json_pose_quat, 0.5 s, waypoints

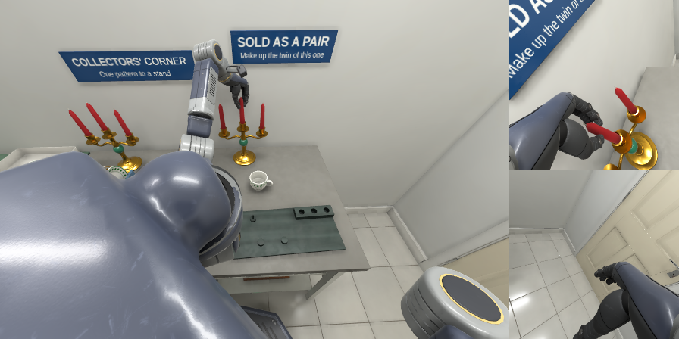R 398 -338 192, 0 0 -100, 100 0 0, 96, tips 15 -12 123, 21 106 124, 4 106 125, -13 107 122, -28 104 102. L 445 692 301, 4 0 -100, -93 -37 -4, 10, tips 15 -32 124, 24 -57 125, 6 -55 125, -10 -43 56, -22 -42 51. Base. Head 55 46. Camera 79 68 663, 39 57 -72, 82 -57 0
{"right": {"position": [0.398, -0.338, 0.192], "rotation": [0.001, -0.707, -0.707, 0.001], "gripper": 0.096, "thumb": [0.015, -0.012, 0.123], "index": [0.021, 0.106, 0.124], "middle": [0.004, 0.106, 0.125], "ring": [-0.013, 0.107, 0.122], "little": [-0.028, 0.104, 0.102]}, "left": {"position": [0.445, 0.692, 0.301], "rotation": [0.012, -0.826, 0.563, -0.016], "gripper": 0.010, "thumb": [0.015, -0.032, 0.124], "index": [0.024, -0.057, 0.125], "middle": [0.006, -0.055, 0.125], "ring": [-0.010, -0.043, 0.056], "little": [-0.022, -0.042, 0.051]}, "base": [0.000, 0.000, 0.000], "head": [0.963, 0.804]}

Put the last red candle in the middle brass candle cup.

{"right": {"rotation": [0.001, -0.707, -0.707, 0.000]}, "left": {"position": [0.445, 0.691, 0.302], "gripper": 0.012, "thumb": [0.015, -0.030, 0.124], "index": [0.024, -0.060, 0.125], "middle": [0.006, -0.057, 0.125], "ring": [-0.010, -0.043, 0.055], "little": [-0.021, -0.041, 0.052]}}
